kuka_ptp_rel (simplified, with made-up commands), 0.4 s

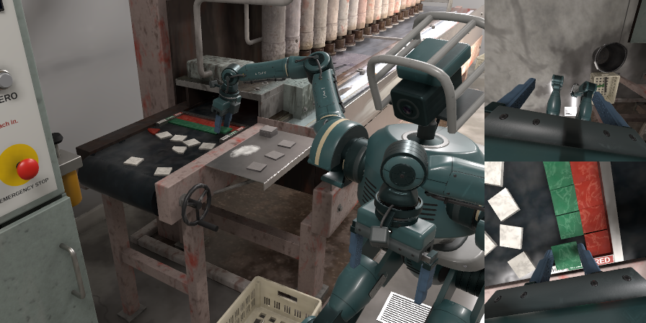R joints 51 143 -82 81 -60 65 15, -2 -755 837, 5 -25 -97, -97 -22 0, 47. L joints 129 36 -100 102 -57 97 -115, 395 132 930, 0 0 -100, 0 -100 0, 110. Torso joints 154. Base. Camera 955 395 1433, -61 -66 -44, -73 68 -2

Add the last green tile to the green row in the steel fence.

R: PTP_REL {A1 -2.41, A2 -7.01, A3 0.91, A4 -11.66, A5 4.16, A6 11.26, A7 -4.94}
R: GRIP(41.8)
